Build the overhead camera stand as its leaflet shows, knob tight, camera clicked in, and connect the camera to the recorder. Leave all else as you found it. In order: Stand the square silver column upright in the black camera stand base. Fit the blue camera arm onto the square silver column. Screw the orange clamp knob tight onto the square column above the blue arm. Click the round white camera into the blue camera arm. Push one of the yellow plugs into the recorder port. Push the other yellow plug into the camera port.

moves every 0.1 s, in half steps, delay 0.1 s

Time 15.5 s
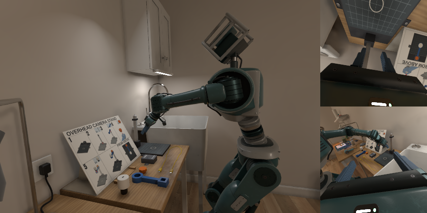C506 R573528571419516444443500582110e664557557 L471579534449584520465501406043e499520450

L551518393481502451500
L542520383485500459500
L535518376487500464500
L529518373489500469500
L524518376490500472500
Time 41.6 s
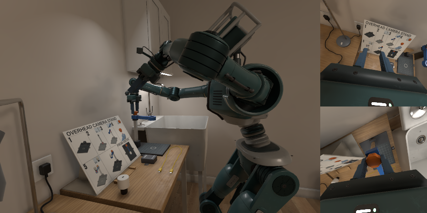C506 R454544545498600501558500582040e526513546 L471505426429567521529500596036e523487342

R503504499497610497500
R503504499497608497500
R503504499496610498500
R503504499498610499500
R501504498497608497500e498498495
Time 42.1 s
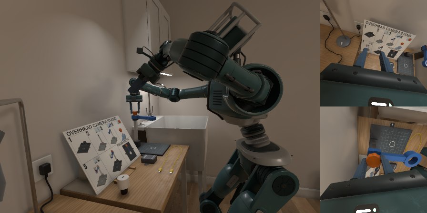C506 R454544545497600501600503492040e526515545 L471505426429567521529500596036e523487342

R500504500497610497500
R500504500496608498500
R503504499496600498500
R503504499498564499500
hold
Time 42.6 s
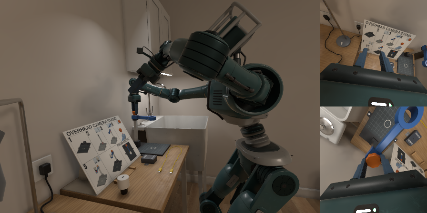C506 R454544545498600502547502412040e525516544 L471505426429567521529500596036e523486342

R501504498499504497500
hold
hold
R500504500498498499510
R500504500498498499509
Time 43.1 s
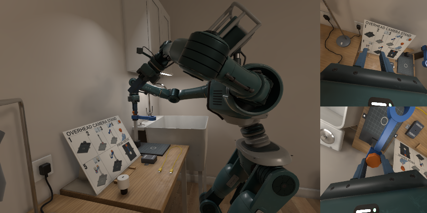C506 R454544545498600502537503407040e525516544 L471505426429567521529500596036e523486342

hold
hold
R501500498501492498500
R500500500501456498500
R500500500500418500500
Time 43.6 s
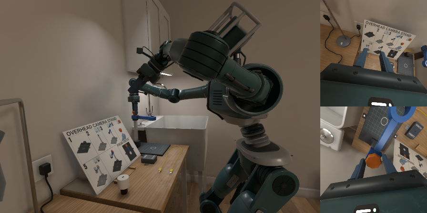C506 R454545545499600501540502408049e525516544 L471505426429567521529500596036e523486342

R502498501500402500500
R502498501502398501500
R500500500502398501500
R500500500500396500500
R499500502500398500500
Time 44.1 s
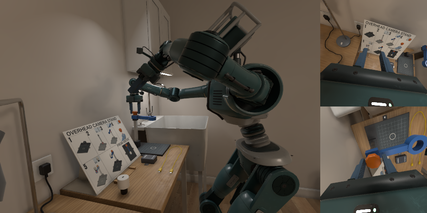C506 R454544545498600501596502474049e526514546 L471505426429567521529500596036e523486342

R499498502502398501500
R500500500502398501500
R500500500502398501500
R500500500502396501500
R500498500501396498500
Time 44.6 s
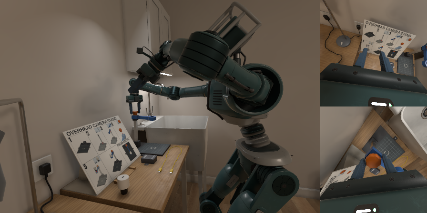C506 R454544545498600501582501557049e527512547 L471505426429567521529500596036e523486342

R500498500501398498500
R499500497502396501500
R500500500502396501500
R499500502500396500500
R499500502500398500500
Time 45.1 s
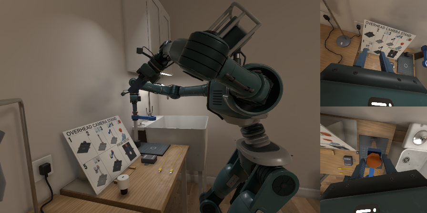C506 R454544545499600501487498599049e527509548 L471505426429567521529500596036e523486342

R500500500502398501500
R500500500502396501500
R500500500501396498500
R500498500501396498500
R500498500502398501500
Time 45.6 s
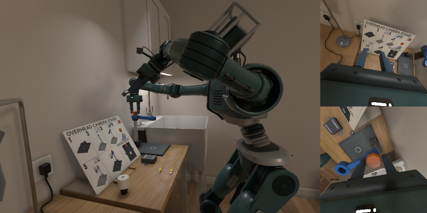C506 R454544545499600501411499545049e527508548 L471505426429567521529500596036e523486342

R500500500502396501500
R500500500500396500500
R499500497501396498500e498502499
R500500500503396499500
R500500500500396500500
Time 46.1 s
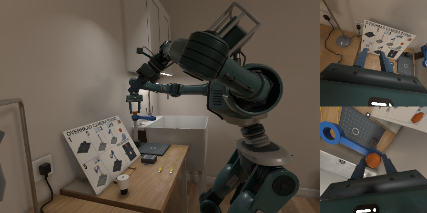C506 R454544545499600501413499451049e528507549 L471505426429567521529500596036e523487342

R500498500500404500500
R500500500502440501500
hold
hold
R500500500500500500460
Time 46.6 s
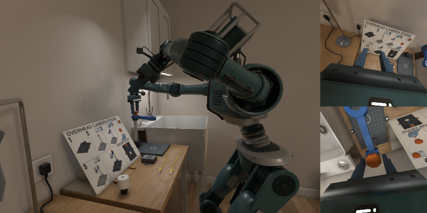C506 R454544545498600501462501408049e528506549 L471505426429567521529500596036e523487342

R500500500500500500460
R500500500500500500460
R500500500500500500490
R500500500500508500490
R500500500498544499490
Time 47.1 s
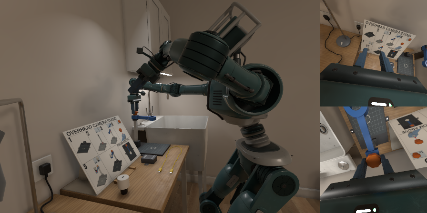C506 R454544545498600501462501408040e528506549 L471505426429567521529500596036e523487342

R500500500498584499500
R500500500498600499500
R500500500498604499500
R502500501498606499500
R503500499498604499500
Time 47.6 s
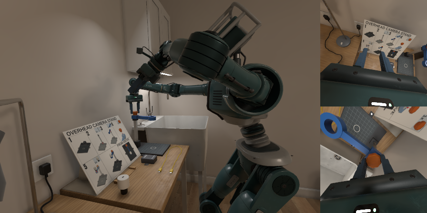C506 R454544545498600501410499456040e528507549 L471505426429567521529500596036e523487342

R503500499498604499500
R500500500498604499500e496510494 Le500498500
R500500500498604499500
R503500499498604499500
R503500499498606499500
